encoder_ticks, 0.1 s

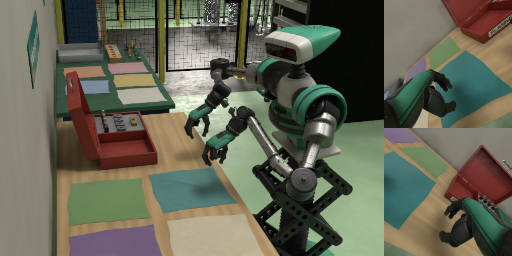R joints 89 58 -84 137 -131 85 -100, 425 -122 118, 0 0 -100, 100 0 0, 40, tips 15 19 124, 24 74 126, 6 74 125, -10 40 66, -21 39 60. L joints 44 42 -40 138 31 -105 58, 422 122 116, 0 -1 -100, -100 0 0, 32, tips 15 -24 124, 24 -70 125, 7 -71 125, -10 -40 66, -22 -39 60. Torso joints 229. Base. Camera 917 1594 951, -24 -88 -41, -97 25 2
3065,2712,1093,3612,563,3017,905,40,15,19,124,24,74,126,6,74,125,-10,40,66,-21,39,60,2546,2523,1593,3618,2399,857,2704,32,15,-24,124,24,-70,125,7,-71,125,-10,-40,66,-22,-39,60,229,0,0,2048

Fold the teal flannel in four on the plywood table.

3064,2716,1093,3613,563,3014,904,40,15,19,124,24,74,126,6,74,125,-10,40,66,-21,39,59,2549,2520,1590,3617,2397,854,2705,32,15,-24,124,24,-71,125,7,-71,125,-10,-40,66,-21,-39,59,229,-6,36,2050
